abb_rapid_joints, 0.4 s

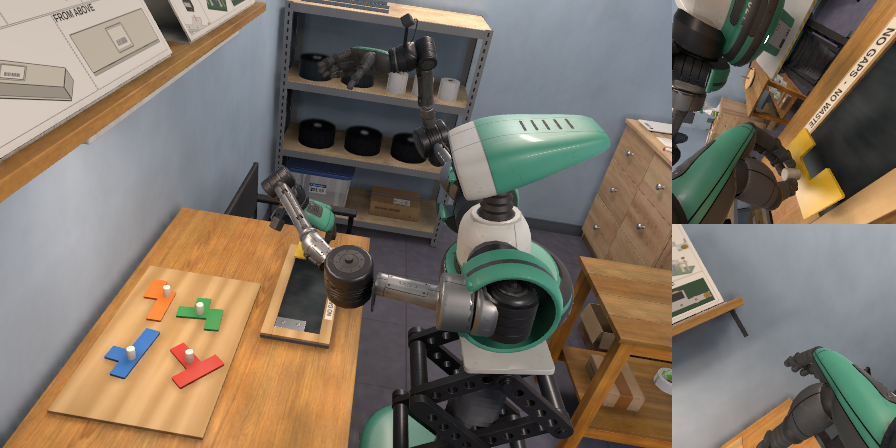R joints 100 72 -24 119 -107 93 -79, 458 -292 1324, 67 56 -49, 69 -72 11, 96, tips 15 -12 123, 21 106 124, 4 106 125, -13 107 122, -28 104 102. L joints 96 -4 -77 56 120 -100 -123, 444 -152 929, 0 -38 -93, 100 -1 0, 9, tips 15 -31 125, 24 -56 126, 7 -55 125, -10 -42 58, -21 -41 52. Torso joints 185. Base. Camera 370 979 1684, 3 -85 -52, -99 -10 12
T_ROB_R: MoveAbsJ [100.1,72.1,-24.0,118.7,-106.7,93.0,-79.4], vmax, fine, tool0;
T_ROB_R: g_MoveTo 96.0;
T_ROB_R: Set_thumb [15.0,-12.0,123.1];
T_ROB_R: Set_index [21.1,105.6,124.2];
T_ROB_R: Set_middle [3.9,106.3,125.3];
T_ROB_R: Set_ring [-12.5,106.7,121.6];
T_ROB_R: Set_little [-28.1,104.4,102.2];
T_ROB_L: MoveAbsJ [95.8,-4.4,-76.7,56.0,120.2,-99.5,-122.6], vmax, fine, tool0;
T_ROB_L: g_MoveTo 9.3;
T_ROB_L: Set_thumb [15.4,-31.4,124.5];
T_ROB_L: Set_index [23.8,-56.3,125.8];
T_ROB_L: Set_middle [6.6,-54.9,125.5];
T_ROB_L: Set_ring [-9.9,-42.0,58.1];
T_ROB_L: Set_little [-21.5,-41.0,52.5];
Set_torso [185.4];
Set_base [0.0,0.0,0.0];

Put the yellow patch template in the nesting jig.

T_ROB_L: MoveAbsJ [96.2,-4.0,-78.7,56.2,121.5,-98.3,-123.3], vmax, fine, tool0;
T_ROB_L: g_MoveTo 0.0;
T_ROB_L: Set_thumb [16.5,-37.7,123.3];
T_ROB_L: Set_index [22.7,-51.9,124.4];
T_ROB_L: Set_middle [6.1,-51.4,123.5];
T_ROB_L: Set_ring [-10.0,-41.9,58.5];
T_ROB_L: Set_little [-21.1,-41.0,52.5];
Set_base [0.0,-0.1,0.0];
